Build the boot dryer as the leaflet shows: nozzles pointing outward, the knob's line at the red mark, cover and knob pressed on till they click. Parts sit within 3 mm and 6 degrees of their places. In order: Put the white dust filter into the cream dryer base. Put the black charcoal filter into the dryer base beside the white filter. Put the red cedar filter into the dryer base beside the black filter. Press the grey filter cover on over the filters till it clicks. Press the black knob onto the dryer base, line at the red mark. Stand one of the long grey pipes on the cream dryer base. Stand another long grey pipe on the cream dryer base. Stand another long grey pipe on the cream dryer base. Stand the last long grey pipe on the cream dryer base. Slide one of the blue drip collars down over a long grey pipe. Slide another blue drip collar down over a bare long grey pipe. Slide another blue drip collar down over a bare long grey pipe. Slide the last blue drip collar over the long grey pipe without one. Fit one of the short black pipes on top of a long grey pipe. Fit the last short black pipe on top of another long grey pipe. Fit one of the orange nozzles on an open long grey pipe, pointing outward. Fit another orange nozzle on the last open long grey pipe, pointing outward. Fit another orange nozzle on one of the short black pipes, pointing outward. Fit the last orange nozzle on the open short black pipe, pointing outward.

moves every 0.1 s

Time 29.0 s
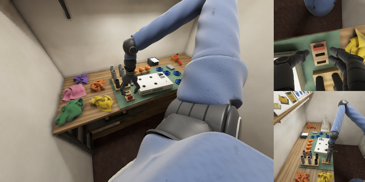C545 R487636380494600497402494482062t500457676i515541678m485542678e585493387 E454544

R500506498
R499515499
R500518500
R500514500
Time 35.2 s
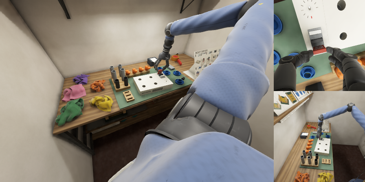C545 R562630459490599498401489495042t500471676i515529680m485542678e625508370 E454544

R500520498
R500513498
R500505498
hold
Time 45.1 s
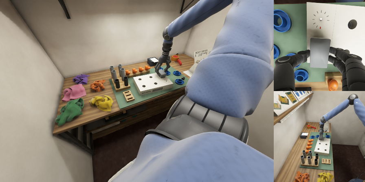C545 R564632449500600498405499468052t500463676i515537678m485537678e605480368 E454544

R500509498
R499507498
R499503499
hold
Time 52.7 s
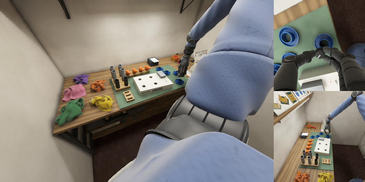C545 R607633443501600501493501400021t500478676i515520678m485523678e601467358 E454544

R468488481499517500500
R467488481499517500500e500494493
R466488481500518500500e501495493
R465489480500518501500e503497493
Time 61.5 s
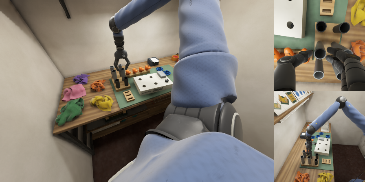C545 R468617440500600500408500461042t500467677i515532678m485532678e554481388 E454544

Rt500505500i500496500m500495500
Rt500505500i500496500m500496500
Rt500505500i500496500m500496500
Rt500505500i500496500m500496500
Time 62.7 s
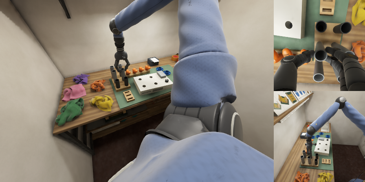C545 R468619439500600500408500461029t500475676i515527678m485526678e554482389 E454544

Rt500513495m500490497
R500498498
Rt500514495i500488497
R500495498t500515495i500487497m500489497
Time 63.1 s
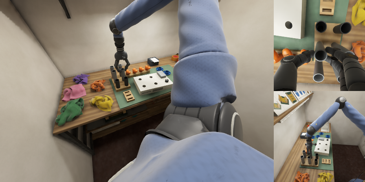C545 R468619439500600500408500461029t500475676i515527678m485525678e554482389 E454544

R500484498i500487496
R502470498i500486496m500488497
R513461495
R526459491500501500500t500516494m500488496
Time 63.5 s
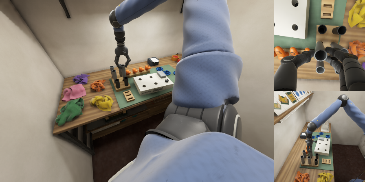C545 R472607438500600500408500461029t500475676i515527678m485525678e558477385 E454544

R540467487t500518493i500484495m500486495
R549478484499502499500
R552486484499502499500
R552489484500502499500m500487496
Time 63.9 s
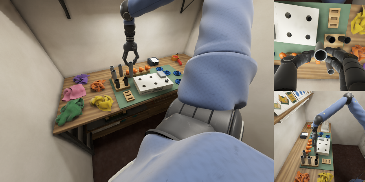C545 R491598433499600500407499463028t500475676i515527678m485525677e578474378 E454544

R552490483500502499500
R552491483
R550492484499502499500
R548492484
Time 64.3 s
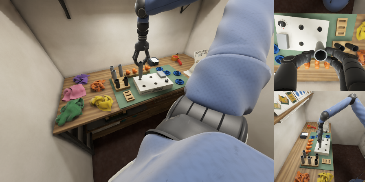C545 R512595426499600500406499466028t500475676i515527678m485525677e601479369 E454544

R547493485500502498500e533500477
R546495485500502498500e521482468
R546496485e515473463
R549500484500502499500e522486466
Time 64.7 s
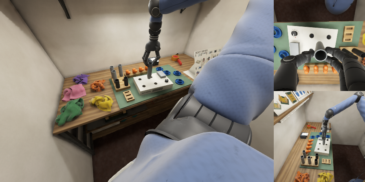C545 R532594421500600500405500468028t500475676i515527678m485525677e613474356 E454544

R547507485
R535517490
R519520494
R506512497
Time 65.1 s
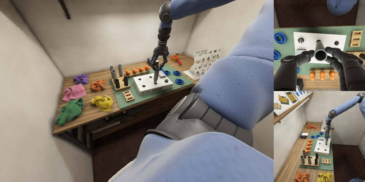C545 R544601417499600500405499469028t500475676i515527678m485525677e623476349 E454544

hold
R499498498500501499500
hold
hold
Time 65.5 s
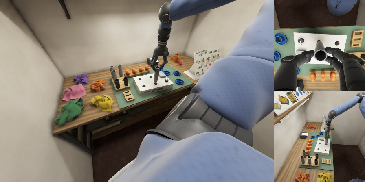C545 R545601417500600500405500470028t500475676i515527678m485525677e623477349 E454544

hold
hold
hold
hold
R503501498499500501500
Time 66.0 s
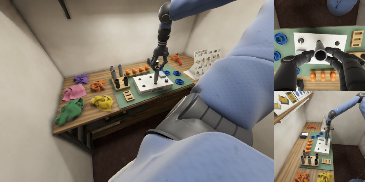C545 R545601417500600500405500469028t500475676i515527678m485525677e623477349 E454544

R507505498499500503500
R506508498
R503509498
R500508499
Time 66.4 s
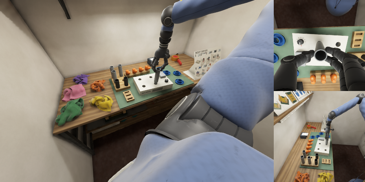C545 R546606417498600499405497469028t500475676i515527678m485525677e626480349 E454544

R499505499
R499502498
hold
hold
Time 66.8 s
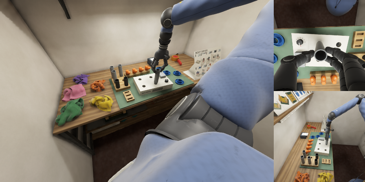C545 R546607417498600499405497469028t500475676i515527678m485525677e626481350 E454544

hold
R500505499
R500511499
R500512499
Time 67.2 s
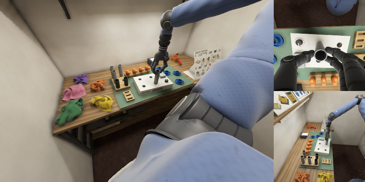C545 R546610417498600499405497469028t500475676i515527678m485525677e626482351 E454544

R500508499
R500503498
R500500498
hold
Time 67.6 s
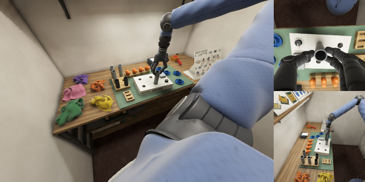C545 R546612417498600499405497469028t500475676i515527678m485525677e626484352 E454544

hold
R500499498t500509497i500491497m500493498
R500498498t500499500i500499500m500499500
R500497498t500499500i500501500m500501500
Rt500498500i500503500m500503500
R500497499t500497500i500504500m500504500
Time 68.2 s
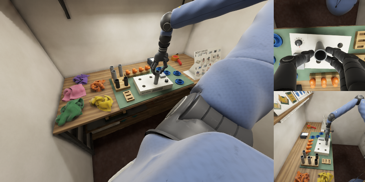C545 R546612417498600499405497469032t500473676i515528678m485526678e626483352 E454544

Rt500491500i500508500m500509500
Rt500490500i500509500m500509500
Ri500505500
hold
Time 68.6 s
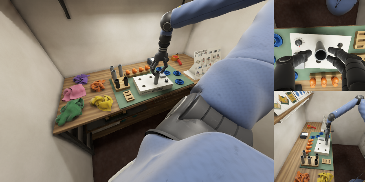C545 R546611417498600499405497469050t500463676i515537678m485535678e626483352 E454544

R500496498t500498500
R500485498
R498474499
R486467505500499500500e487485500
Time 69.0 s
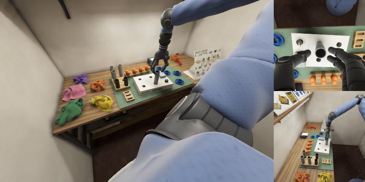C545 R546606417498600499405497470053t500462676i515537678m485537678e626481349 E454544

R472469511
R462479517500499499500
R457489520
R456495521500498500500e468505533
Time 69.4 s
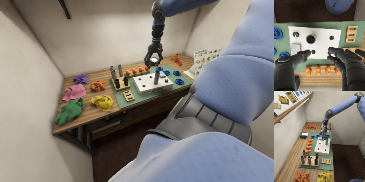C545 R532597424499600499405499468053t500462676i515537678m485537678e613475357 E454544

R457498519
R457499519501498501500
R456499519
R454500520501498500500
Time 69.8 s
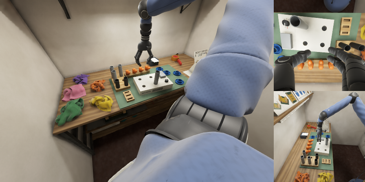C545 R513597433499600499406499466053t500462676i515537678m485537678e597475369 E454544

R453500521
R453500521501498501500e457505524
R453500521501498501500e458507522
R454501521501498501500
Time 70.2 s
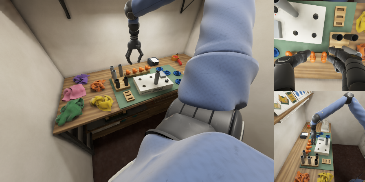C545 R496598441500600499407500463053t500462676i515537678m485537678e576474378 E454544

R453501521
R453501521501498501500
R453503522e454514520
R455508521502499501500e458522522
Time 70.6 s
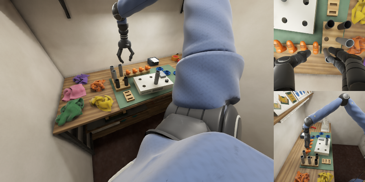C545 R473600452500600499408500461053t500462676i515537678m485537678e555475384 E454544

R457514520502499501500e459525521
R467519515e470529521
R481522508501499500500e484528518
R494517503
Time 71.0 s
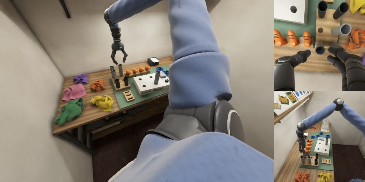C545 R460608458501600499409500460053t500462676i515537678m485537678e542485392 E454544

R499507500501500501500
hold
hold
R500499499i500499500
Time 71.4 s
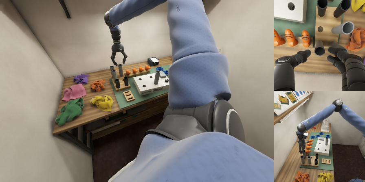C545 R459611459500600500408500460053t500462676i515537678m485537678e542487393 E454544

R500507499t500505500i500495500m500495500
R501515498
R501518498i500495500
R500514498t500504500i500495500m500496500
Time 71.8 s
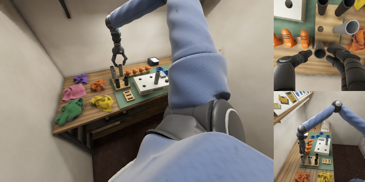C545 R459616459500600500409500460044t500466676i515532678m485532678e542489394 E454544

R500507498t500504500i500495500m500496500
Rt500504500i500495500m500496500
Rt500504500i500495500m500496500
Rt500504500i500495500m500496500
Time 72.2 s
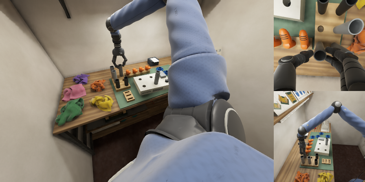C545 R459619459500600500409500460035t500470676i515527678m485528678e542490395 E454544

Rt500504500i500495500m500496500
Rt500499500i500500499m500496500
Rt500503499i500497499m500498500
Rt500511497i500491497m500493498
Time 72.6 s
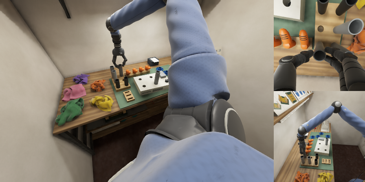C545 R459618459500600500409500460032t500470677i515526678m485525678e542490395 E454544

R500497498t500515495i500489497m500492497
R500485498m500491497
R500471498t500514496i500489497m500490497
R502457498t500514496i500488497
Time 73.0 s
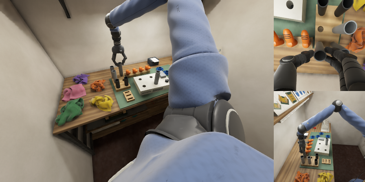C545 R459613458500600500409500460029t500473676i515525678m485525678e543487393 E454544

R507450497
R518451495500501500500t500516495i500486496m500488497
R529458493t500518494i500485495m500486496
R540470491500502499500t500518493i500484495m500486495
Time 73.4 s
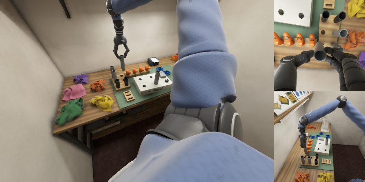C545 R468592457499600500408499461029t500474676i515525678m485525678e551478387 E454544

R547480489500502499500
R551491488
R552497488499502499500e546508495
R552502488499502499500
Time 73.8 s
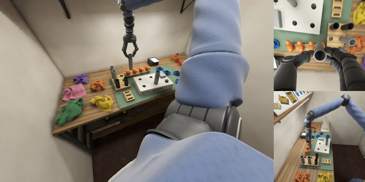C545 R487590453499600500407500463028t500474676i515524678m485525678e571478383 E454544

R552504488500502499500e541505489
R552505488500502499500e537499484
R552504487500502499500e538503485
R552505488e536502484
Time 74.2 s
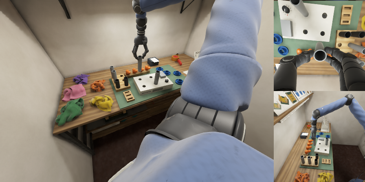C545 R511592448499600501406500466028t500474676i515524678m485525678e590479376 E454544

R552508488500501499500e532499481
R551509488499502499500e532504483
R547511489e534512487
R536516492500501499500
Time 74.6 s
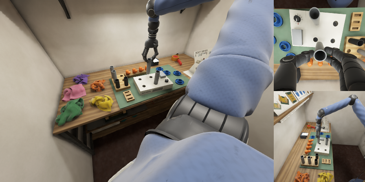C545 R530596444499600500405499467028t500474676i515524678m485525678e606481368 E454544

R523518494
R510512496
hold
hold
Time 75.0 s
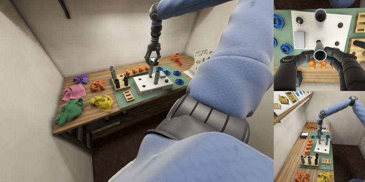C545 R536602443500600500405500468028t500474676i515524678m485525678e610485367 E454544

hold
hold
hold
hold
R501498498
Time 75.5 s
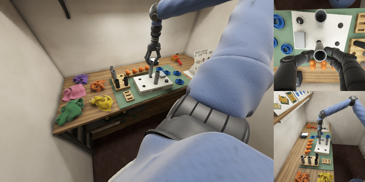C545 R536602443500600500405500468028t500474676i515524678m485525678e610485367 E454544

hold
hold
hold
R502500498
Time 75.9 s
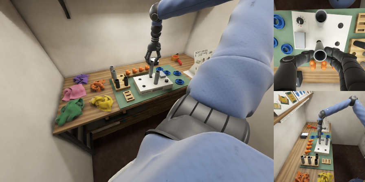C545 R536602443500600500405500468028t500474676i515524678m485525678e611485367 E454544

R503501498499500501500
R504502497
R504502498
R502503498499500500500
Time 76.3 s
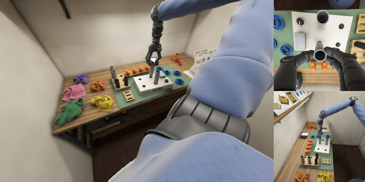C545 R538604443499600499405499468028t500474676i515524678m485525678e612486367 E454544

R500503498
R499504498
R500505498
hold
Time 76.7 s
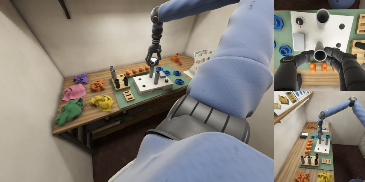C545 R538606443499600498405499468028t500474676i515524678m485525678e612487368 E454544

hold
R500498499
hold
R500500499
R500505498
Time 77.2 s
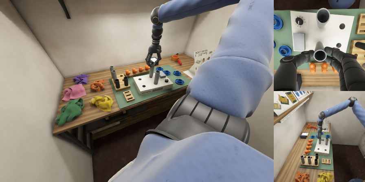C545 R538607443499600498405499468028t500474676i515524678m485525678e612488368 E454544

R500510498
R500511499
R500508499
R500503498
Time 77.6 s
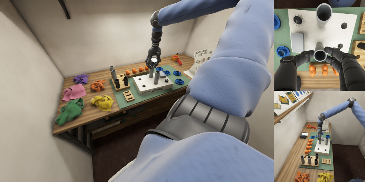C545 R538612443499600498405499468028t500474676i515524678m485525677e612490370 E454544

hold
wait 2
R500499499t500509497i500492498m500493498
R500498498t500499500i500499500m500499500
R500497498t500499500i500501500m500501500
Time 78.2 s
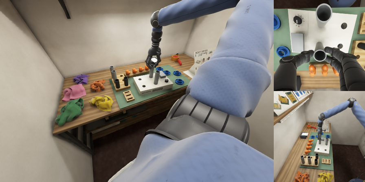C545 R538611443499600498405499468031t500472676i515525678m485525678e612490370 E454544

R500496498t500498500i500503500m500503500
Rt500497500i500504500m500504500
Rt500492500i500510500m500509500
Rt500491500i500510500m500509500
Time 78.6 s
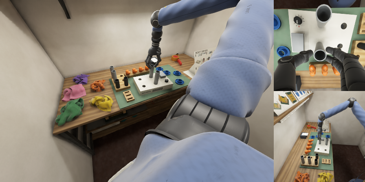C545 R538611443499600498405499468042t500467676i515531678m485532678e612490369 E454544

Rt500494500m500507500
Rt500497500
R500496499
R500485499t500499500
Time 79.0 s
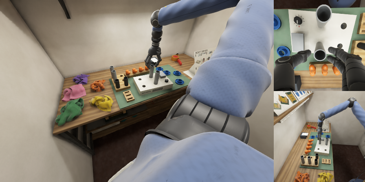C545 R538610443499600498405499468052t500462676i515537678m485536678e612490369 E454544

R497473498
R482467496
R466469494
R454480493500499500500
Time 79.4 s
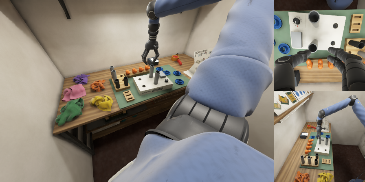C545 R528598442499600499405499468053t500462676i515537678m485537678e607483368 E454544

R449490492500498500500
R448496492
R446498492501498501500
R446500491501498501500
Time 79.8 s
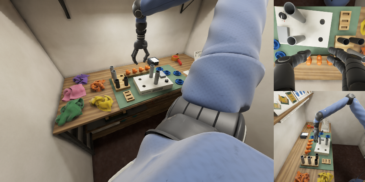C545 R509597439500600499406500465053t500462676i515537678m485537678e592478374 E454544

R447501491
R446501491500498501500
R446501491
R446501492501498501500
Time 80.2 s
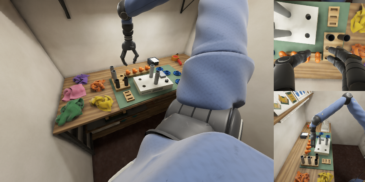C545 R483598435501600499407500463053t500462676i515537678m485537678e574474379 E454544

R447501492
R447503492501498501500
R447505492e462513517
R448510492500499501500e465521520
